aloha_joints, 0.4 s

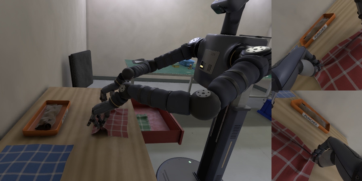R joints 54 29 -68 88 24 -69 61, 636 -119 841, 7 -1 -100, 100 -3 7, 0, tips 16 37 125, 22 51 126, 4 53 126, -13 47 122, -27 49 110. L joints 66 28 -82 79 39 -52 49, 665 92 842, 7 -1 -100, -97 24 -7, 0, tips 15 -39 124, 21 -46 124, 3 -49 127, -12 -47 122, -28 -90 109. Torso joints 699. Base. Camera 650 769 1279, -19 -91 -36, -98 17 9
[1.147, 0.482, -1.432, 1.372, 0.688, -0.904, 0.863, 0.00, 0.015, -0.039, 0.124, 0.021, -0.046, 0.124, 0.003, -0.049, 0.127, -0.012, -0.047, 0.122, -0.028, -0.090, 0.109, 0.943, 0.498, -1.181, 1.536, 0.418, -1.211, 1.057, 0.00, 0.016, 0.037, 0.125, 0.022, 0.051, 0.126, 0.004, 0.053, 0.126, -0.013, 0.047, 0.122, -0.027, 0.049, 0.110, 0.699, 0.000, 0.000, 0.000]

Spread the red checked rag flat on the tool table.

[1.148, 0.443, -1.435, 1.284, 0.748, -0.889, 0.803, 0.00, 0.017, -0.055, 0.118, 0.020, -0.039, 0.121, 0.004, -0.043, 0.123, -0.012, -0.048, 0.122, -0.028, -0.091, 0.109, 0.948, 0.471, -1.177, 1.458, 0.462, -1.184, 1.017, 0.00, 0.016, 0.053, 0.119, 0.020, 0.041, 0.122, 0.004, 0.047, 0.123, -0.013, 0.047, 0.122, -0.027, 0.049, 0.110, 0.699, 0.000, 0.000, 0.000]
